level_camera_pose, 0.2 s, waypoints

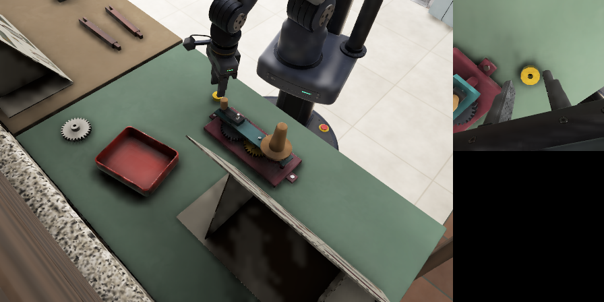R 18 710 724, -6 100 -2, -34 0 94, 41. Base. Camera 761, 5 81 58, 100 -6 0
R504677431494600498466500594041 B500500500

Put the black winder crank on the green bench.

R505667428482598495474500597035
